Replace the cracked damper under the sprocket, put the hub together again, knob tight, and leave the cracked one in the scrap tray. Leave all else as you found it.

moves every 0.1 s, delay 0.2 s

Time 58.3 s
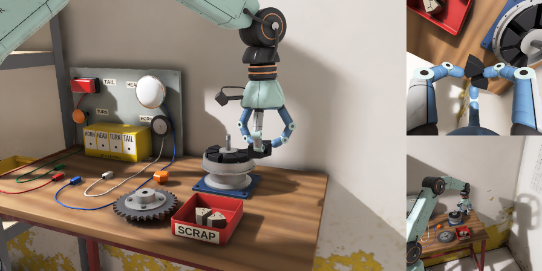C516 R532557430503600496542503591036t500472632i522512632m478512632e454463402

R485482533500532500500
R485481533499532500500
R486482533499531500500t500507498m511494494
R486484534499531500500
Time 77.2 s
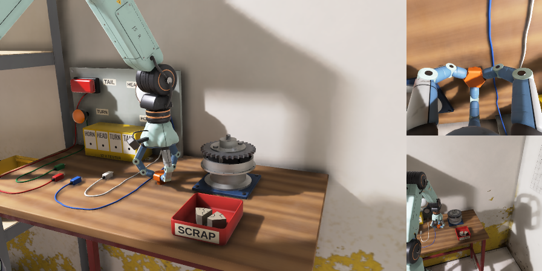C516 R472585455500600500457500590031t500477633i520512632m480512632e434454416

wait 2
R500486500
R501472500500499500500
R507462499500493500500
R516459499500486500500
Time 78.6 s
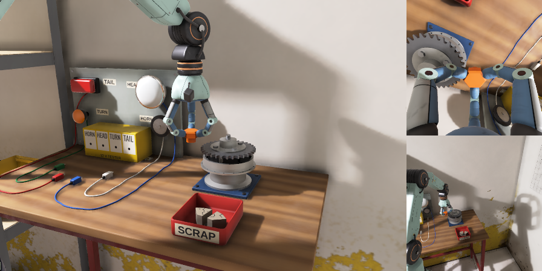C516 R495556454499600500411499545031t500478633i520512632m480512632e434450408

R534483499500471500500
R531493499500473500500t500520486m524486481
R520507500500482500500
R508517500500493499500
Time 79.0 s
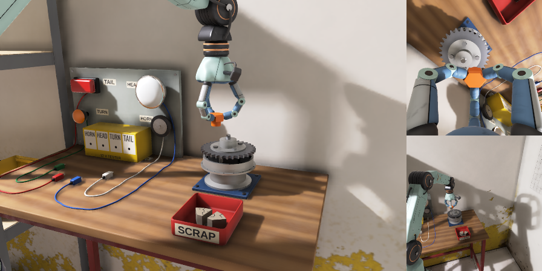C516 R510547454499600500400499502030t500478633i520512632m480512632e441455408

R501514500500498499500
R500505500
hold
hold
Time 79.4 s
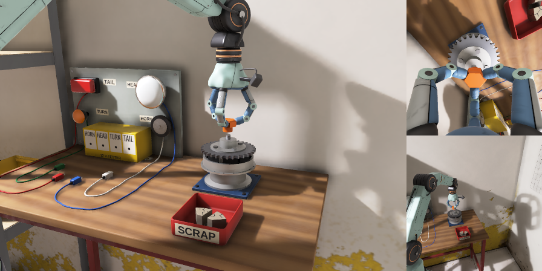C516 R515551454500600500401500486031t500478633i520513632m480512632e445459410

hold
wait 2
R500505501
R499509501501500500500
R499510501
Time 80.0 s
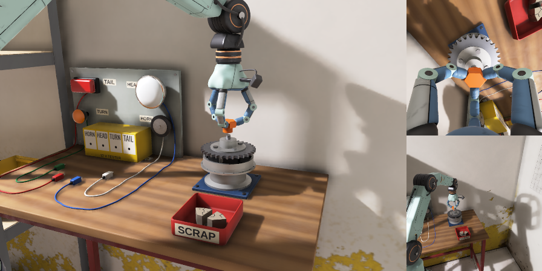C516 R515552454500600500401500486031t500478633i520513632m480512632e445459410

R500508500
R500509500
hold
hold
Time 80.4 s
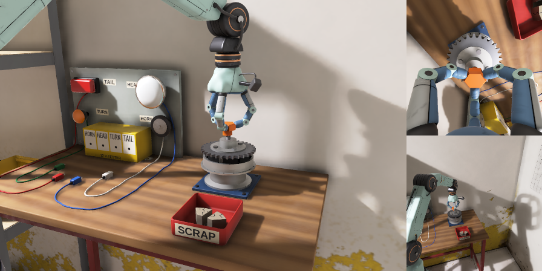C516 R515553454501600501401501486031t500478632i520513632m480513632e445459410

R500506500
R500503500
R501501500
R501500501
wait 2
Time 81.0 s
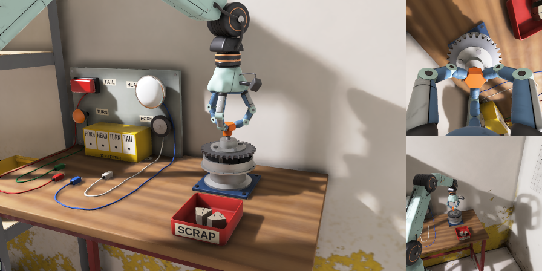C516 R515553454500600501401500486031t500478632i520513632m480513632e445459410

R501502500
R501504500
R501506500
R501508500
R501509500
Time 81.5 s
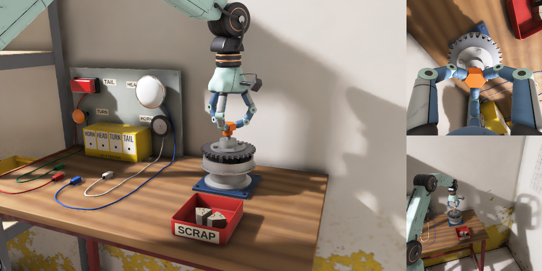C516 R515553454500600501401500486031t500478632i520513632m480513632e446459410

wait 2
R501506500
R501504500
R501503499
hold
R502503499
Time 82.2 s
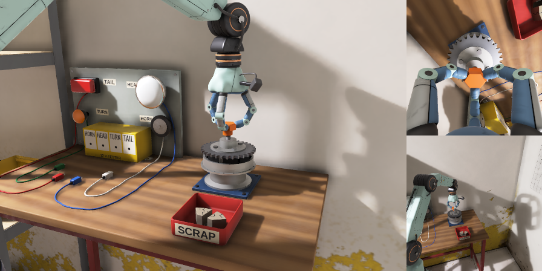C516 R515553454500600500401500486031t500478632i520513632m480513632e446459410

R502504499
hold
R500502500
R500502500
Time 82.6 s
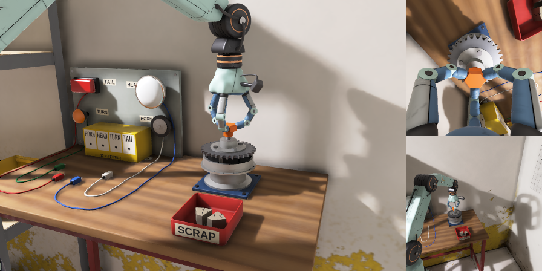C516 R516554454500600500401500486031t500478632i520513632m480513632e446460410

R500503500
hold
hold
R500502500500524500500
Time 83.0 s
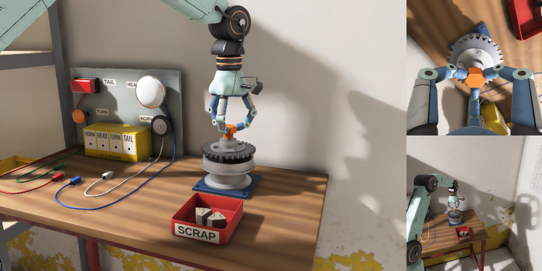C516 R516555454500600501401500486031t500478632i520513632m480513632e446460410

R500502500500548500500
R500502500500558500500
R500502500500558501500
R499502500500558501500
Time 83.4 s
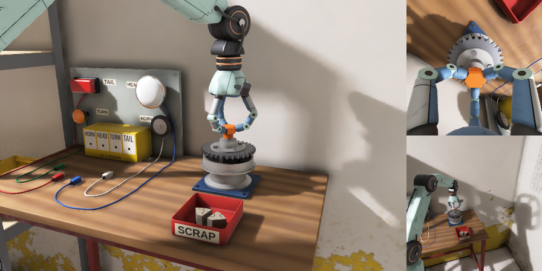C516 R516555453500600501405500530031t500478632i520513632m480513632e446460410

R499503500500559500500
R499503500500559500500
R499502501501558500500
R499502501501558500500
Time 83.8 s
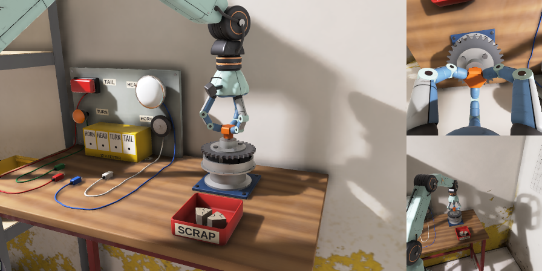C516 R515555453500600500460500592031t500478632i520513632m480513632e446460410

R499502501500558500500
R499502501500559500500
R499502502501559500500
R499502502501558500500
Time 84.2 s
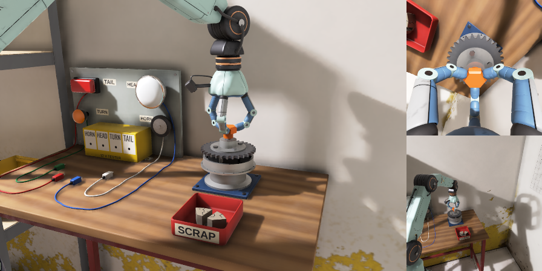C516 R515555453500600500544500590031t500478632i520513632m480513632e446460410

R499502502501559500500
R500502502500558500500
R500502502500558500500
R500502502500558499500
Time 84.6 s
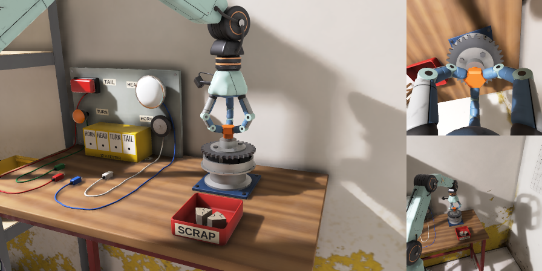C516 R515555453500600500597500526031t500478632i520513632m480513632e446460410

R500502502501558499500
R501502502501558499500
R501502502500558500500
R501502502500559500500
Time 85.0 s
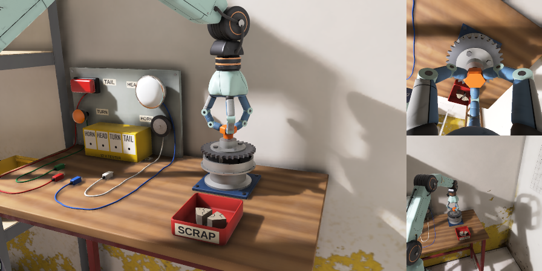C516 R515555454500600501576501435031t500478632i520513632m480513632e446460410

R501502502500558500500
R501502501500558499500
R501502501500559499500
R501502501500558500500
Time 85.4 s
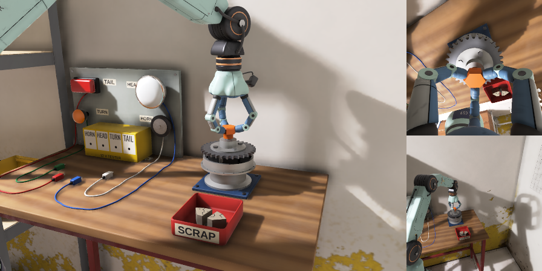C516 R515555454499600501511501401031t500478632i520513632m480513632e446460410

R501502501500554500500
R501502501500535500500
hold
hold
